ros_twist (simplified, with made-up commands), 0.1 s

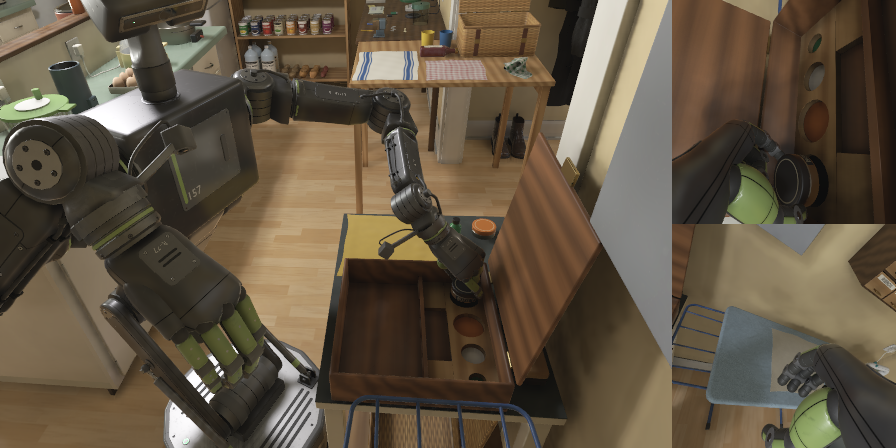R 452 -339 394, 0 0 -100, 100 0 0, 46, tips 15 16 124, 21 77 125, 4 77 125, -12 78 122, -28 80 109. L 570 198 58, 19 38 -90, -90 43 -1, 34, tips 15 -13 124, 14 -81 126, 6 -45 62, -10 -43 56, -22 -42 51. Base. Camera 714 -523 761, -43 67 -60, 86 50 -5

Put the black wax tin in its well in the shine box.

right_twist: {linear: {x: 0.000, y: 0.000, z: 0.000}, angular: {x: 0.00, y: 0.00, z: 0.00}}
right_gripper: {position: 0.047}
right_thumb: {thumb_x: 0.000, thumb_y: 0.000, thumb_z: 0.000}
right_index: {index_x: 0.000, index_y: 0.000, index_z: 0.000}
right_middle: {middle_x: 0.000, middle_y: 0.000, middle_z: 0.000}
right_ring: {ring_x: 0.000, ring_y: 0.000, ring_z: 0.000}
right_little: {little_x: 0.000, little_y: 0.000, little_z: 0.000}
left_twist: {linear: {x: -0.001, y: -0.001, z: -0.020}, angular: {x: 0.00, y: 0.00, z: 0.00}}
left_gripper: {position: 0.019}
left_thumb: {thumb_x: 0.000, thumb_y: 0.000, thumb_z: 0.000}
left_index: {index_x: 0.000, index_y: 0.000, index_z: 0.000}
left_middle: {middle_x: 0.000, middle_y: 0.000, middle_z: 0.000}
left_ring: {ring_x: 0.000, ring_y: 0.000, ring_z: 0.000}
left_little: {little_x: 0.000, little_y: 0.000, little_z: 0.000}
cmd_vel: {linear: {x: 0.000, y: 0.000}, angular: {z: 0.00}}
